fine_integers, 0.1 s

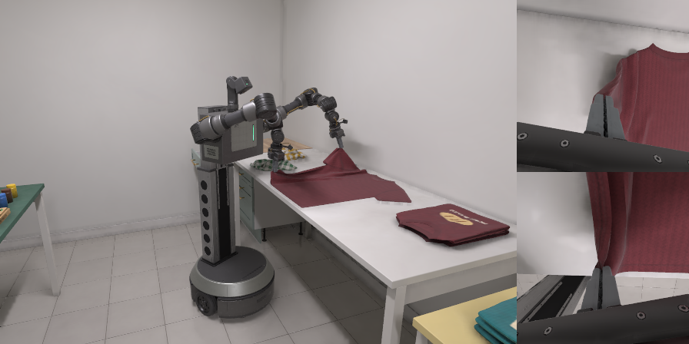R 286 90 924, -14 8 -99, 92 -35 -16, 2. L 472 540 1014, 19 32 -93, 81 -59 -4, 2. Base. Camera 1433 -1429 1440, -62 74 -27, 77 64 -1
28630,8955,92388,-24642,-16985,1010,223,47182,54015,101426,-25881,-13039,-4800,188,0,0,0

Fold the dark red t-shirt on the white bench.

27976,9260,91957,-23627,-17232,1346,125,44828,55403,100004,-26088,-12839,-4582,137,1,0,-7
